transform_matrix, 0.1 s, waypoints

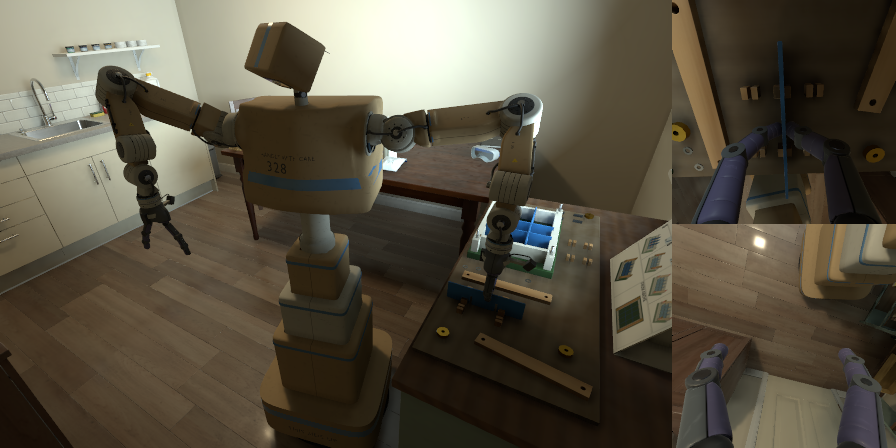R 295 -367 148, 0 0 -100, 0 100 0, 126, tips 0 -74 146, 0 74 147. L 191 552 62, 0 0 -100, 97 -25 0, 0, tips 0 8 146, 0 -8 146. Base. Camera 995 422 713, -82 -29 -49, -30 95 -6
right matrix: -1.000 0.001 -0.002 0.295 0.001 1.000 0.000 -0.367 0.002 0.000 -1.000 0.148; gripper: 0.126; thumb: 0.000 -0.074 0.146; index: 0.000 0.074 0.147
left matrix: 0.254 0.967 -0.001 0.191 0.967 -0.254 0.001 0.552 0.001 -0.001 -1.000 0.062; gripper: 0.000; thumb: 0.000 0.008 0.146; index: 0.000 -0.008 0.146
base: 0.000 0.000 0.000

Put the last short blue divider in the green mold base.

right matrix: -1.000 0.001 -0.001 0.295 0.001 1.000 0.001 -0.367 0.001 0.001 -1.000 0.148
left thumb: 0.000 -0.005 0.138; index: 0.000 0.013 0.135
base: 0.000 -0.001 0.000
